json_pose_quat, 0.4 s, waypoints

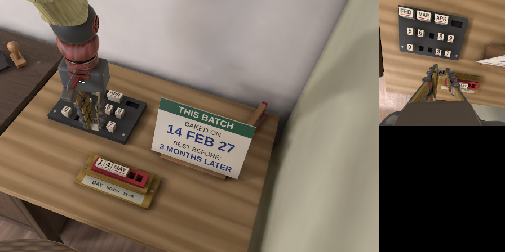R 503 -71 112, -1 0 -100, -17 -99 0, 19. Camera -30 -222 785, 60 -10 -79, -5 -100 8
{"arm": {"position": [0.503, -0.071, 0.112], "rotation": [0.001, -0.996, 0.085, 0.006], "gripper": 0.019}}

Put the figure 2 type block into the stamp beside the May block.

{"arm": {"position": [0.470, -0.099, 0.112], "rotation": [-0.001, -0.951, 0.310, 0.008], "gripper": 0.000}}
